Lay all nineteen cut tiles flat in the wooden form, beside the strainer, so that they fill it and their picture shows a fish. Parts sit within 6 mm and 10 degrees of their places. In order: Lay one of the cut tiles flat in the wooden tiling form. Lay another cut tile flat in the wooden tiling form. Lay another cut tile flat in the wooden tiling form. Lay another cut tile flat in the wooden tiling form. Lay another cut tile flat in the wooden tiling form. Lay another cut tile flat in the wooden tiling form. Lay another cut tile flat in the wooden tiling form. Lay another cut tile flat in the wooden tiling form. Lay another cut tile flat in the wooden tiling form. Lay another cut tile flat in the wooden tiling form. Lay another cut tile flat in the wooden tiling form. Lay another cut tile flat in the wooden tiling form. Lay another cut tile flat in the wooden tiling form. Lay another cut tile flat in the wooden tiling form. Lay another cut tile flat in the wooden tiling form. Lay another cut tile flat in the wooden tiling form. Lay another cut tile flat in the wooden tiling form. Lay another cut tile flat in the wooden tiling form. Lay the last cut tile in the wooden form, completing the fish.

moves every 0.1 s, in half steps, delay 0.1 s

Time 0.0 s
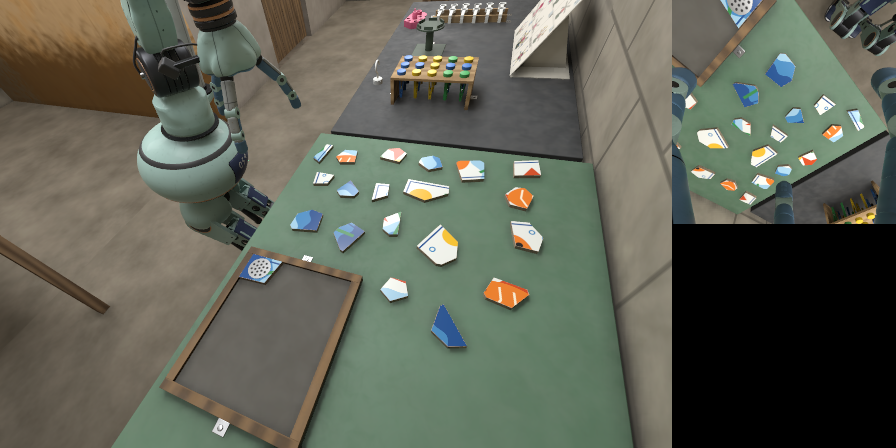C549 R452576376500600500509500600142t500418647i571541647m429541647e404491444

hold
B502498496
B506493486
B511487473
B515480460
B520474448
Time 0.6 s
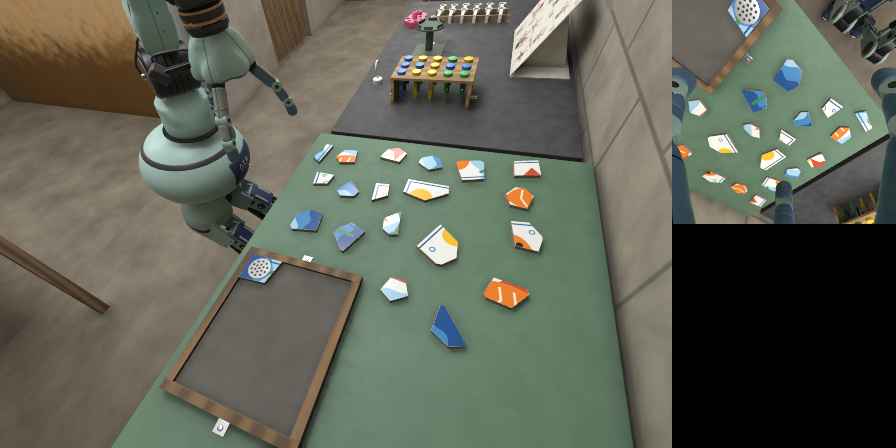C549 R450576369500600500514500599142t500418647i571541647m429541647e406491441

B523469438
B525467433
B527465429
B527464428
B526465430
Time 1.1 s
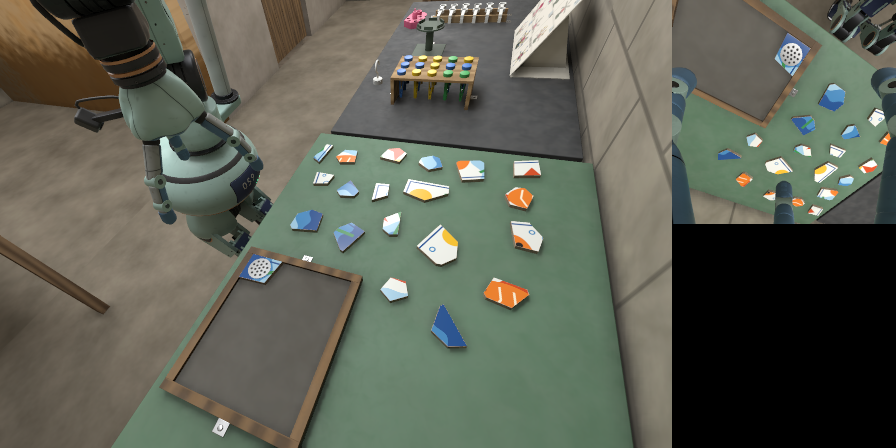C549 R437576336500600500538500592142t500418647i571541647m429541647e411491419

B524467434
B521471442
B518476452
B514482463
B509489476
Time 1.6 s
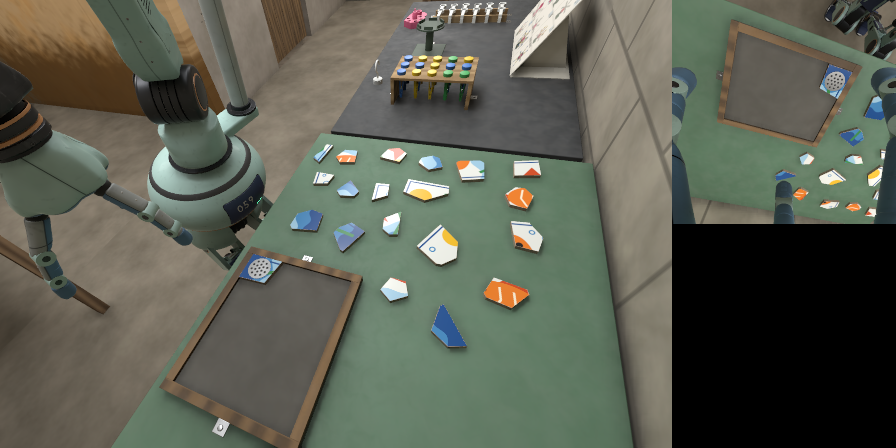C549 R418576311500600501558499582142t500418647i571541647m429541647e411491396

hold
hold
hold
hold
hold
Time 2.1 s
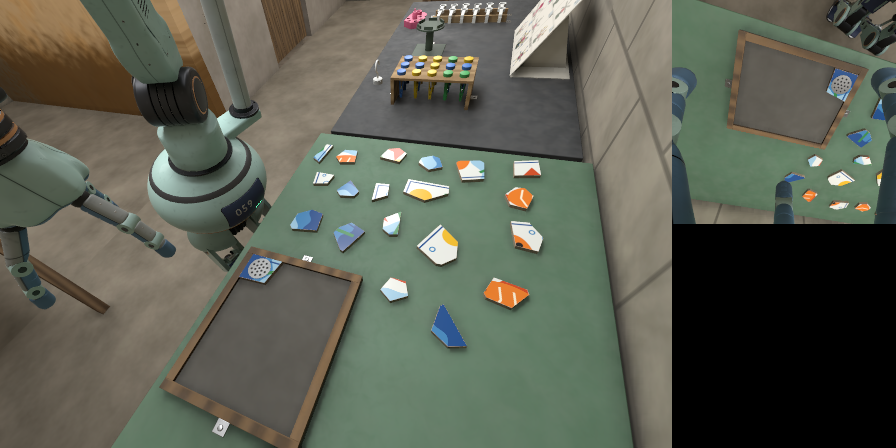C549 R415576309500600500560500580142t500418647i571541647m429541647e410491392

hold
hold
hold
R500510500e500510500
R498528500e500528500
R498538502e502542502
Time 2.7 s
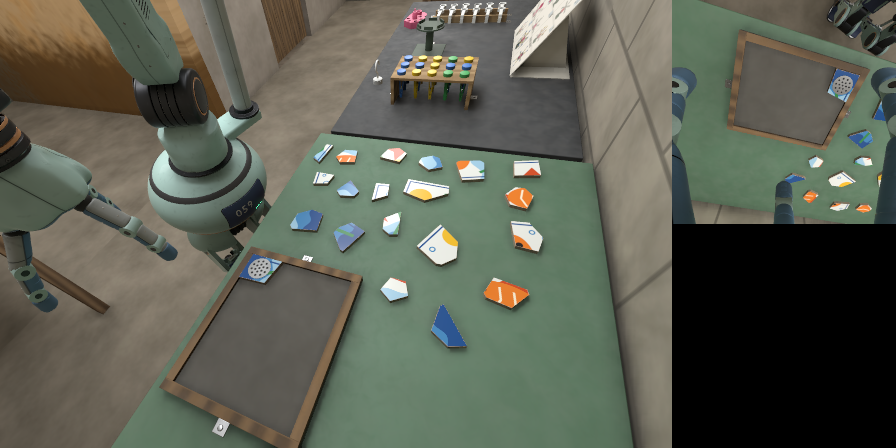C549 R416578308500600501560500580142t500418647i571541647m429541647e411492392

R498536502e500546502
R502526500e500536502
R504514497
hold
hold
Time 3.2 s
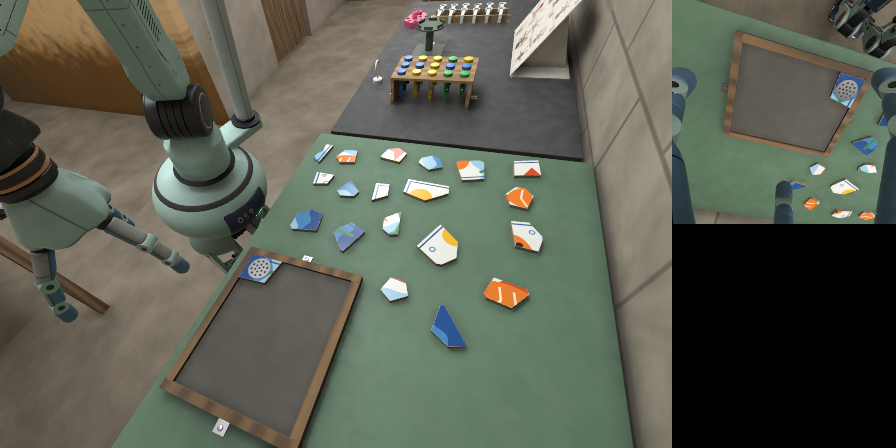C549 R415585308500600500560500580142t500418647i571541647m429541647e411501392

hold
R498500500
R500500500t500504500i496498500m504498500
R507504505500498500500t500512500i490494500m510494500
R515508511500494500500i490494500m510494500
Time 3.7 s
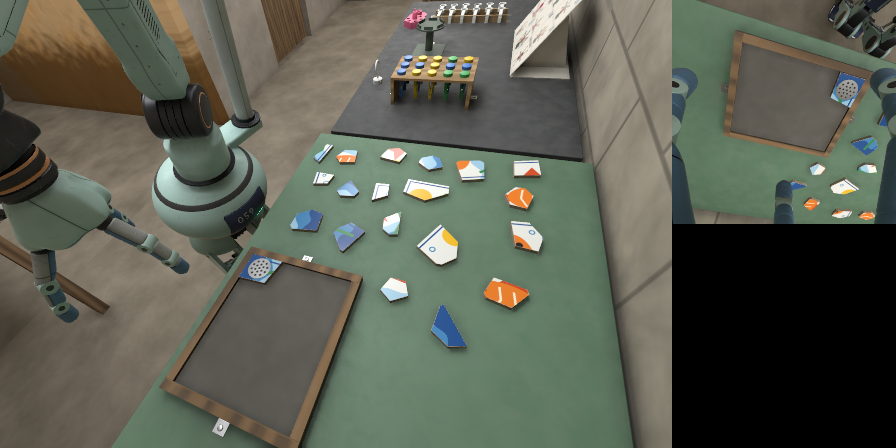C549 R416585308500600500560500580142t500420647i569540647m431540647e411501392

R538514527500488500500t500510499i491495499m509495499
R564522542500480500500t500507500i491495500m509495500
R584528558500472500500t500506500i490495500m510495500
R598534567500466500500t500505500i490494500m510494500
R603540571500464498500t500506500i490494500m510494500
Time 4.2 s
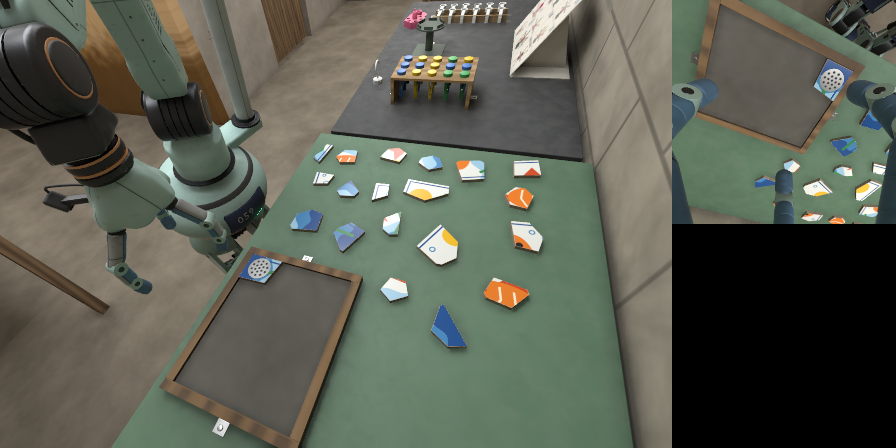C549 R431591319499600500544500590109t500435647i553531647m447531647e412500398

R605546572502464498500t500507500i491495500m509495500
R605550572502466498500t500508500i496498500m504498500
R605554570502466498500t500508500i497498500m503498500
R603556571502464498500t500508500
R603558572502464498500t500503500i490494499m510494499
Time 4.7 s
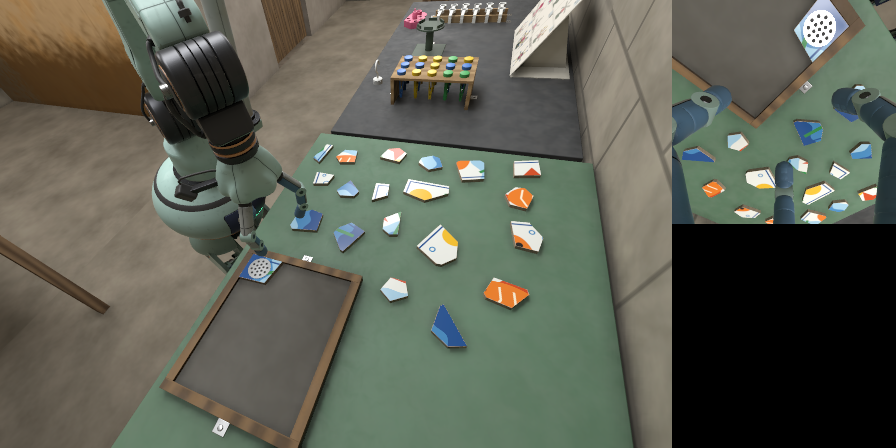C549 R460604338499600500512500599088t500446647i544525647m456525647e415499401

R605560570500466498500t500499500i499499500m501499500
R605560570502466498500t500506499i493496499m507496499
R605560570502464498500t500503500i504502500m496502500
R605560572501464496500
R605558572502466498500
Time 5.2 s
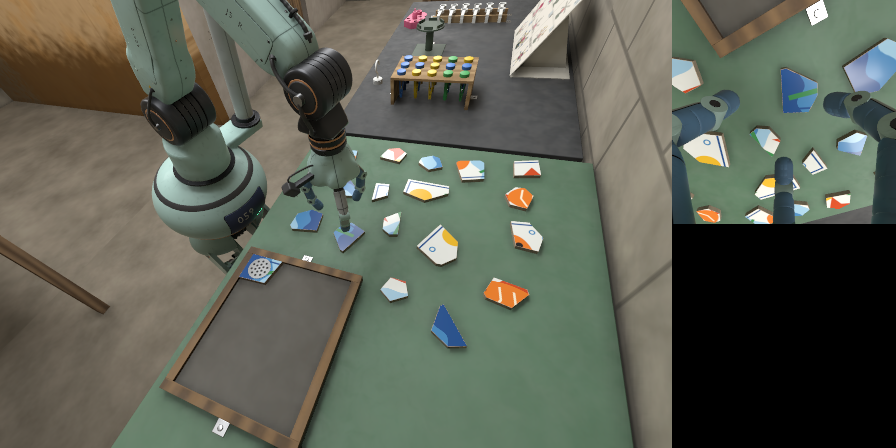C549 R488620358499600500478500598076t500452646i539522646m461522646e429504396

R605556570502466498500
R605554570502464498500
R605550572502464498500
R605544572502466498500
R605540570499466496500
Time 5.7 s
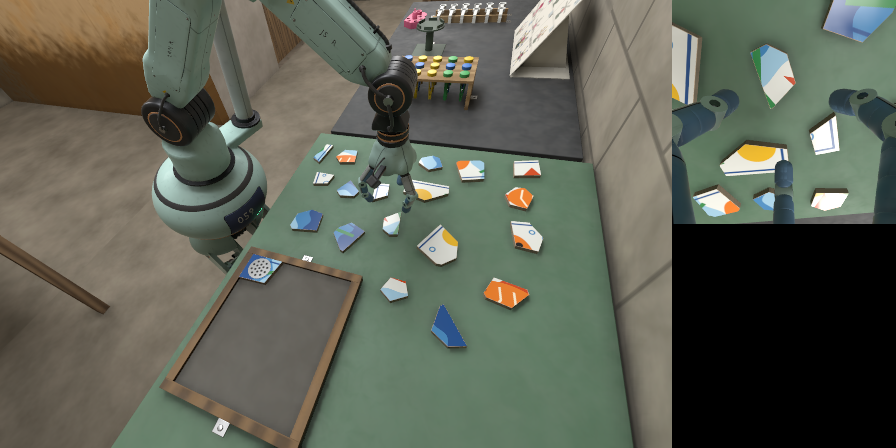C549 R516635377498600500448499585082t500451647i542524646m458524646e450516396

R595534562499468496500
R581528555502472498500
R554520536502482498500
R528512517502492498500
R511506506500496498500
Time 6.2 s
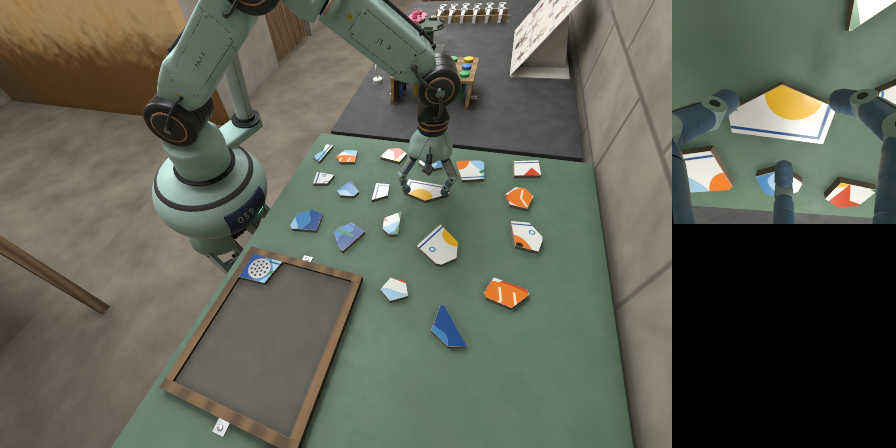C549 R537642391499600500429499570082t500451647i542524646m458524646e466529401

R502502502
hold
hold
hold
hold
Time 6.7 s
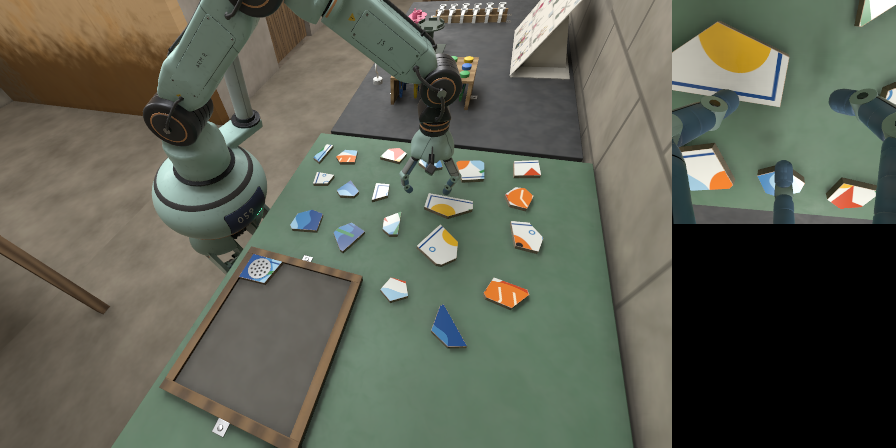C549 R538643392500600500428500570082t500451647i542524646m458524646e467530401

R508494490
R515490476
R529496455502498500500
R541502440502496500500
R534508450
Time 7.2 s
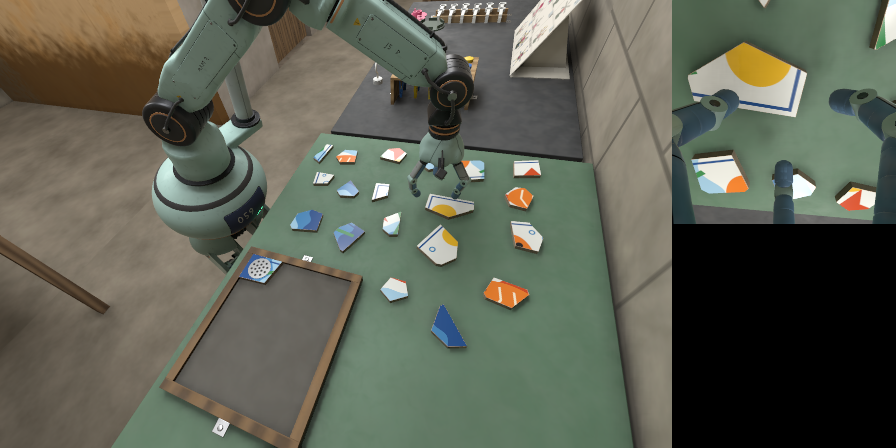C549 R542641385500600501428500569082t500451647i542524646m458524646e469532399

R522508469
R509504486
hold
R500500500
hold
hold
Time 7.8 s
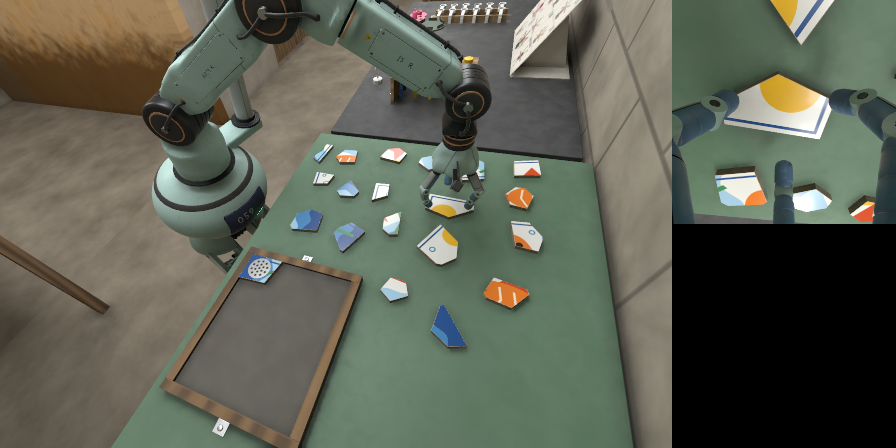C549 R547642379500600501427500568082t500451647i542524646m458524646e472538395

hold
R500502500
R504506497
R505510495
R503510495498500500500
R503510495
R502510498
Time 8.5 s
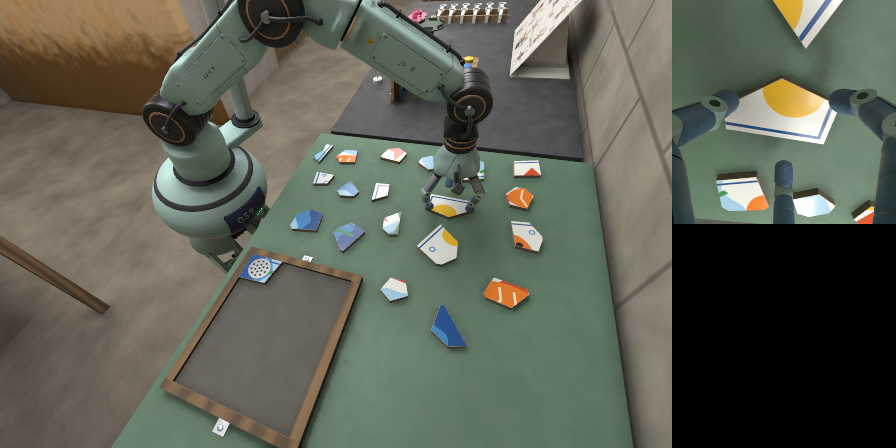C549 R547644378500600500427500568082t500451647i542524646m458524646e473540395

R500512500
R500512500
R500512500
R500512500
R500512500
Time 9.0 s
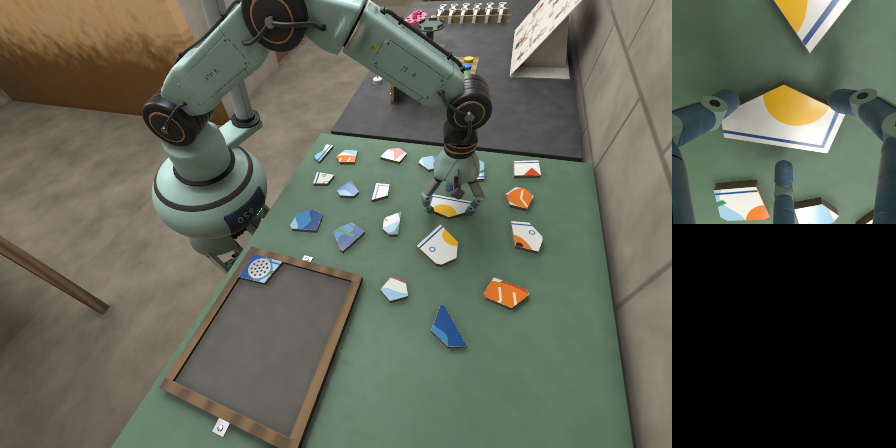C549 R548647378500600500427500568082t500451647i542524646m458524646e474541395

R500510500
R500508500
R500508500
R500506500
R500500500
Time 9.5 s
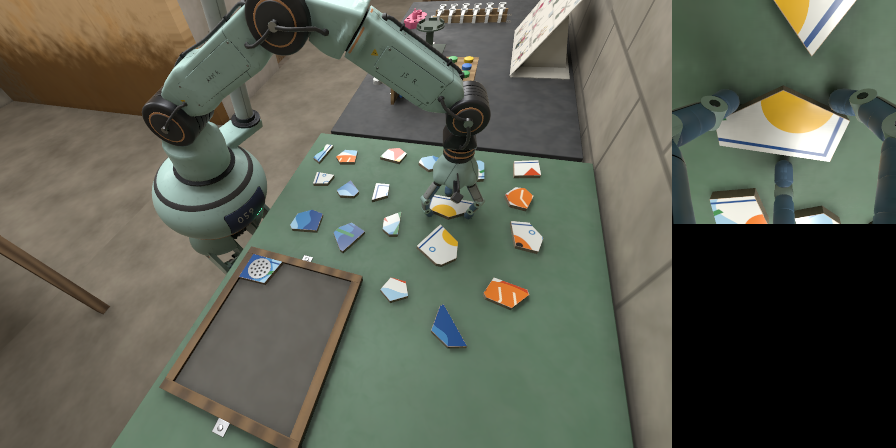C549 R547650378500600500427500568082t500451647i542524646m458524646e475543395

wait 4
Ri500501501
Rt500501500i499500501m501500500
Rt500505500i496498500m505498500
R500502502500502500500
Rt500505500i496498500m504498500
Rt500499500i496498500m504497500
Rt500499500i496498500m504497500
Ri496498500m504497500
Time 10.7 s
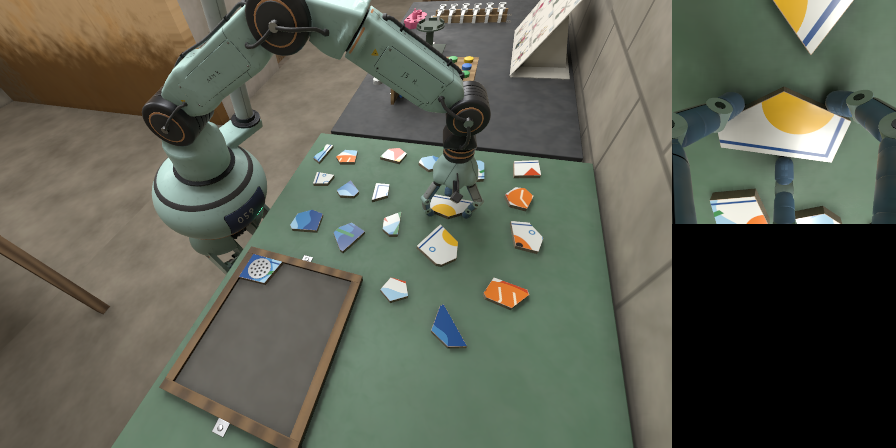C549 R547650378500600500428500569073t500456647i540523647m462522646e475543395

Ri499500500m504498500
Rm504498500
Rm504498500
Rt500504499i495498499m504498499
Rt500507499i491495499m508496498
Rt500510499i487493498m511494497
Rt500509499
Rm511494497
hold
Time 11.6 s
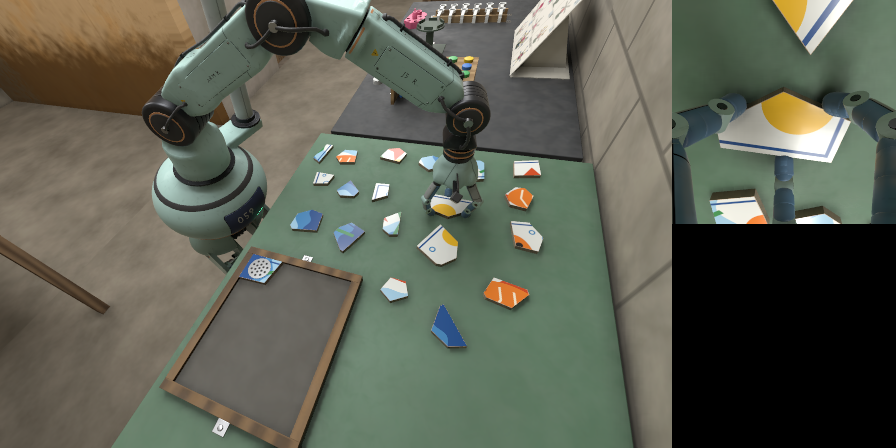C549 R547650378500600500428500569066t500458646i538521646m467519646e475543395

R500492500
R500482498
R489472486500512500500
R472468471500526500500
R448468447500548500500i488496498m512494497
R427472423498568500500
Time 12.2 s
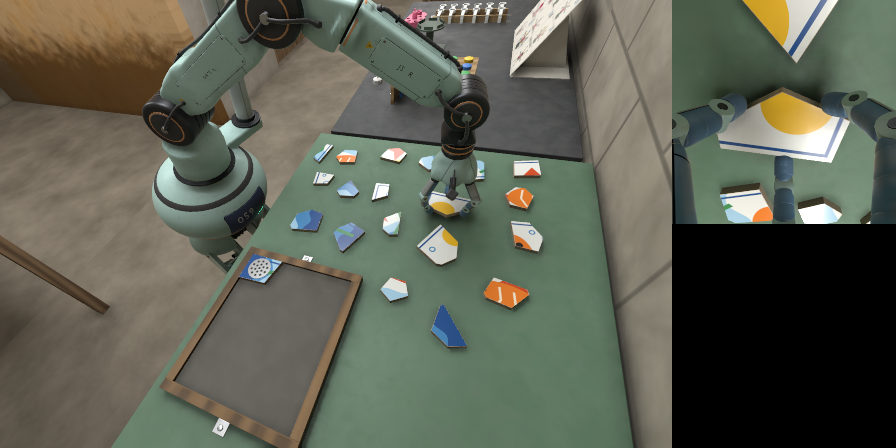C549 R545645375500600500434500576066t500458647i537520646m467519646e472539394

R413480408498580500500
R406488403498586500500
R404494402498588500500
R406498401498588500500
R403500400496590501500
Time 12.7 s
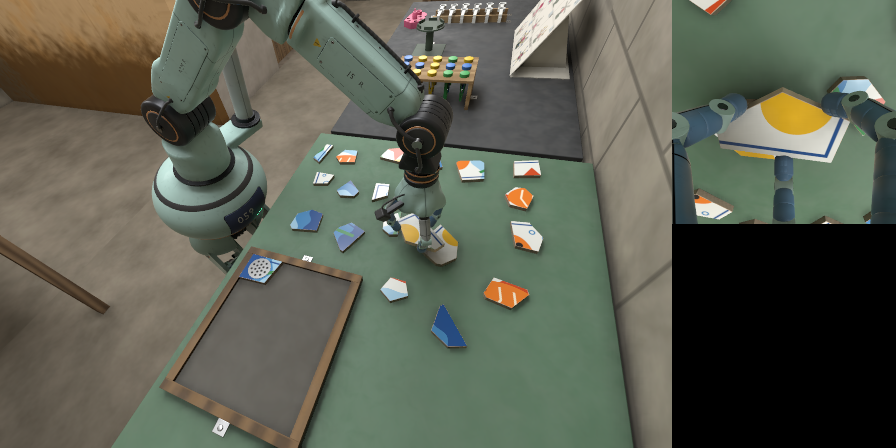C549 R521640351500600498504502600066t500458647i537521646m467519646e458527384

R404498402496590501500i488497498m511494497
R404500404496588499500
R405500399496588499500
R406500401496588499500
R406498401495588497500
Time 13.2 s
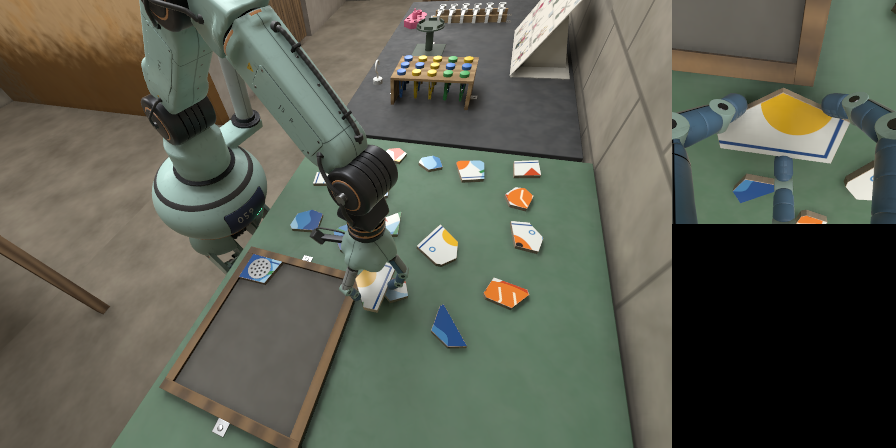C549 R495640323499600496578504562066t500458647i537521646m466519646e447524374

R404500402495588497500
R404500402495588497500
R406502401495588497500
R406502401493588497500
R414504410493580497500t500506499m512495497
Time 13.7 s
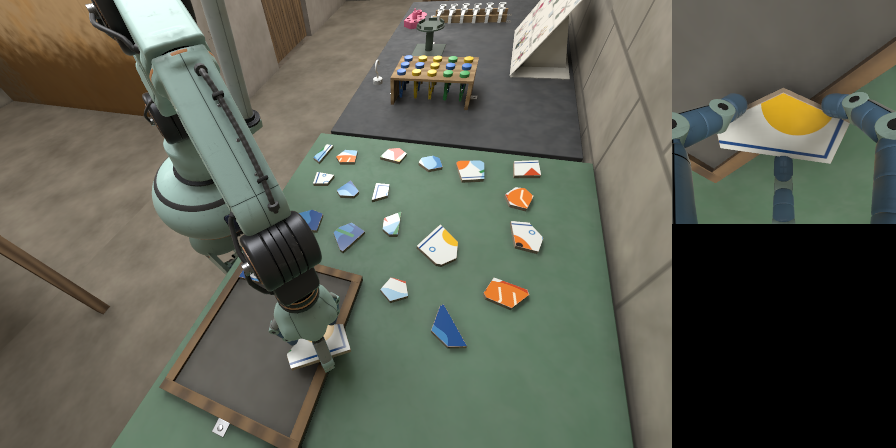C549 R469640296498600494599501483066t500458647i536522646m466519646e437526362

R425506424495570495500
R450504447495548497500
R473502471498526498500
R490502490498510500500
hold
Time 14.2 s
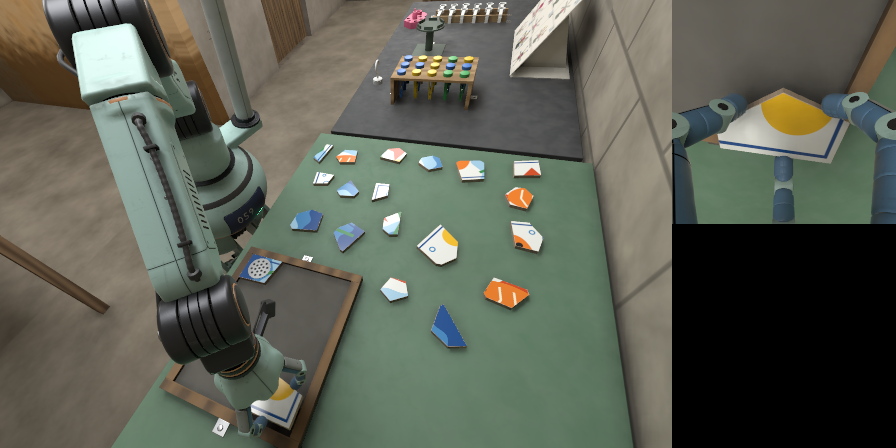C549 R451642279497600492575497434066t500458647i536522646m466519646e430532352

hold
R498504498
R495510497t500505499i490497498m511496498
R497514496
R500514498t500504499i491498499m511497498
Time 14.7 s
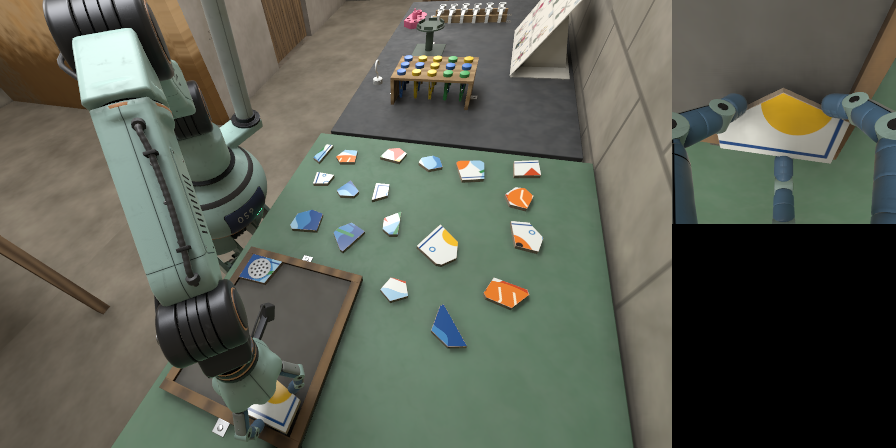C549 R450643278496600492574497433066t500458647i536522646m466519646e430532352

R500512500m510497498
R500508502
Rt500503499
R500500500
hold
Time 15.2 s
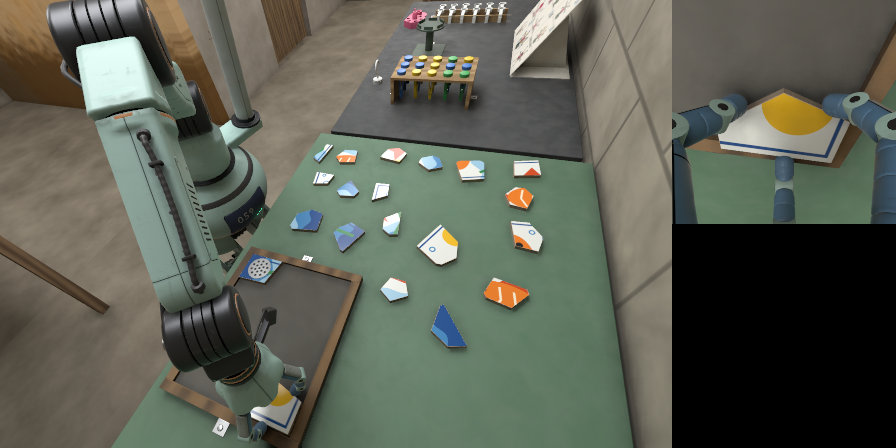C549 R450646278496600492574497433067t500458646i537522647m466520647e430534351

hold
R500502500t500502500i493498499m507497499
Rt500501500i498499500m503499500
Rt500499500i501501500m499501500
Rt500497500i503502500m497502500
R500494500
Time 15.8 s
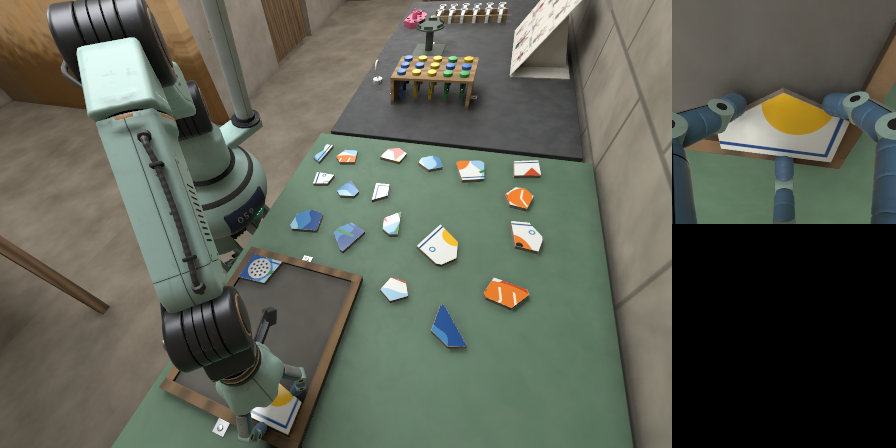C549 R450646278496600491574497433068t500457646i538522647m466520647e430534351

R500486502t500499500
R501482506t500499500i500499500m497502500
R508480517t500506501i495496500m504497500
R523480542502502500500t500511501i490494500
R537484572t500510500m504497500
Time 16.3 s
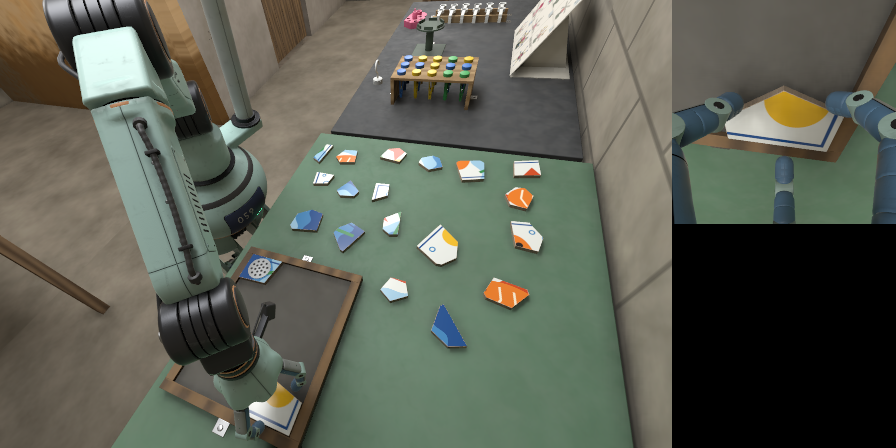C549 R451642279496600491574497433072t500456646i539523647m463522647e430531353

R550490600i495497500m505497500
R557494617504500499500t500502499i498499499m503498499
R563496624t500505499i494497498m507496498
R562500622504502497500t500501500i497498500m502499500
R563500626504502497500t500504499i494496499m505497499
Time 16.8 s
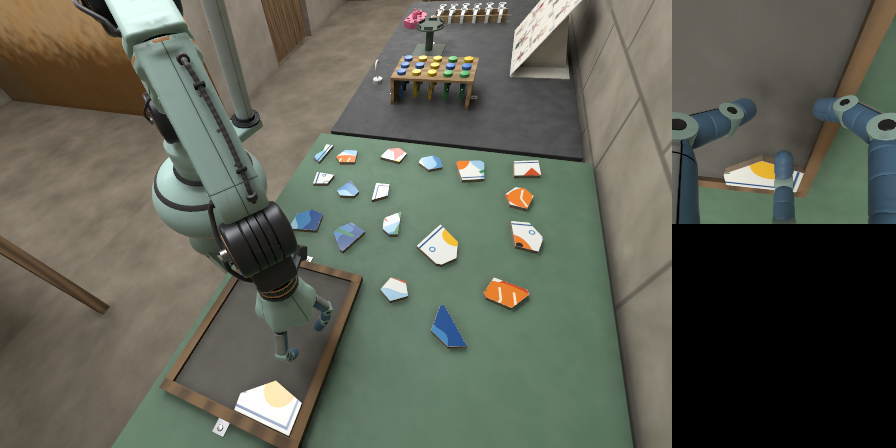C549 R465640306497600493574498433053t500467646i530517646m470517646e435520368

R561500626506502499500t500498501i502501501m499501501
R561500624
R565502623
R563500624504500497500
R563500624505500497500
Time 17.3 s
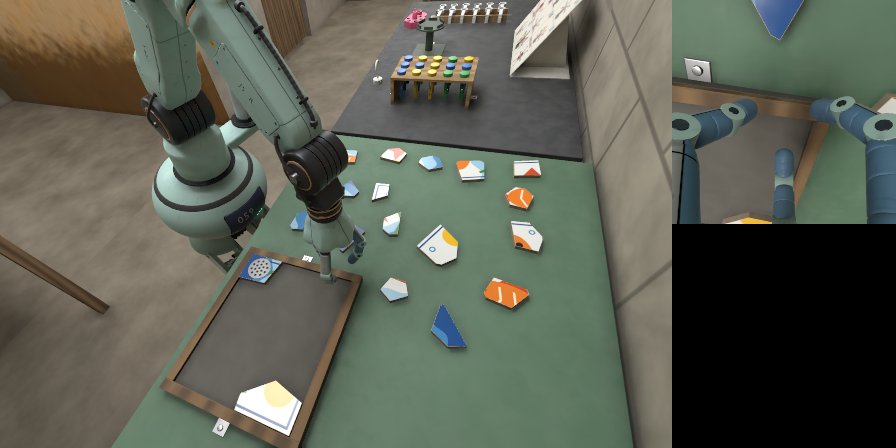C549 R482640341498600495573498432051t500467647i529517646m471517646e439514383

R563502624505502497500
R563504626506502499500
R565508625
R562514620506500499500
R556518611
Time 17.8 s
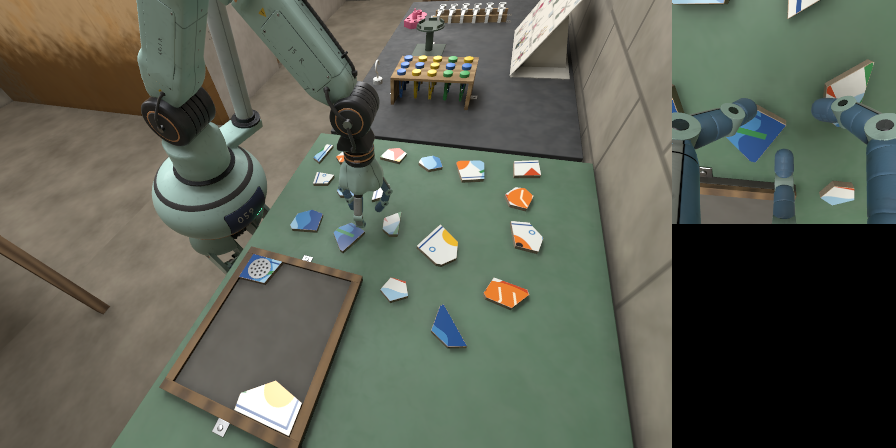C549 R499641375499600497572499431052t500467647i529517647m471517647e446513395

R548518592504500497500
R533514559
R517510531
R507504513
hold
